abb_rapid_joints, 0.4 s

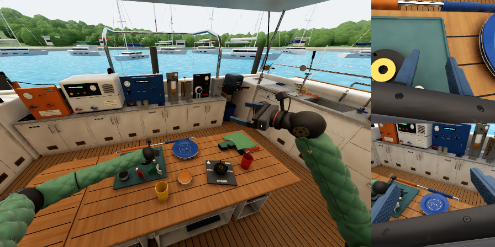R joints 21 43 2 142 -119 61 -4, 630 -238 568, 76 63 -16, 65 -72 26, 110. L joints 46 46 -69 102 15 -58 -113, 858 239 93, 74 0 -67, 0 -100 0, 42. Torso joints 791. Camera 151 0 811, 84 0 -54, 0 -100 0
T_ROB_R: MoveAbsJ [20.9,42.9,2.0,141.8,-118.6,60.8,-4.3], vmax, fine, tool0;
T_ROB_R: g_MoveTo 110.0;
T_ROB_L: MoveAbsJ [46.0,46.2,-69.2,101.9,15.0,-57.7,-112.7], vmax, fine, tool0;
T_ROB_L: g_MoveTo 42.0;
Set_torso [790.6];

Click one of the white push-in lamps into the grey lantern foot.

T_ROB_L: MoveAbsJ [45.9,47.7,-69.5,104.5,17.5,-59.6,-113.1], vmax, fine, tool0;
